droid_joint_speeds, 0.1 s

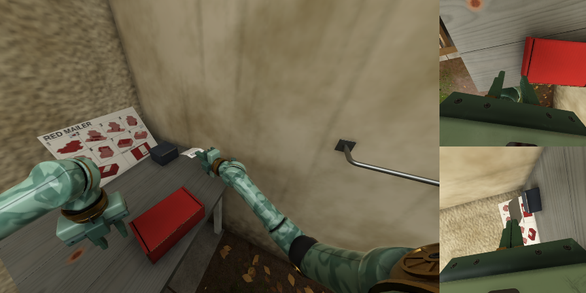R joints 29 15 -14 97 34 -33 93, 669 -178 168, 94 33 -10, -10 -3 -99, 0. L joints 80 33 -71 111 125 -130 133, 444 128 152, -1 0 -100, 23 -97 0, 34. Torso joints 302. Base. Head -26 34. Camera 160 -38 557, 75 -36 -56, -43 -90 0

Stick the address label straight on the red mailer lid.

[-0.56, -0.18, 0.02, 0.71, -0.21, -0.26, 0.08, 1.00, 0.00, 0.00, 0.00, 0.00, 0.00, 0.00, 0.00, 0.69, 0.000, 0.000, 0.000, 0.00, 0.00, 0.00]
